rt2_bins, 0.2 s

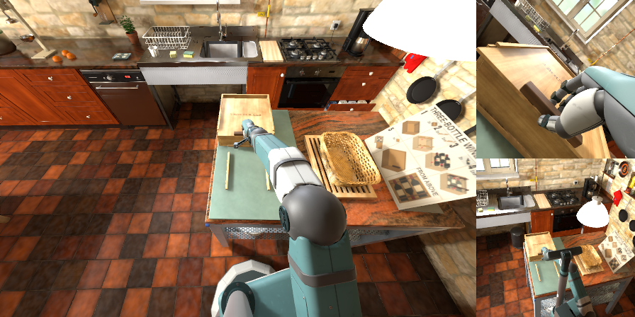R 144 776 1052, 5 33 -94, 10 94 34, 13, tips 21 35 124, 23 64 125, 3 61 124. Base. Head 75 55. Camera -41 243 1641, 15 55 -82, 97 -26 0

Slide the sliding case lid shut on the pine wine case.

0 130 135 129 129 127 127 255 128 128 128 128 128 128 128 128 128 128 128 128 128 128
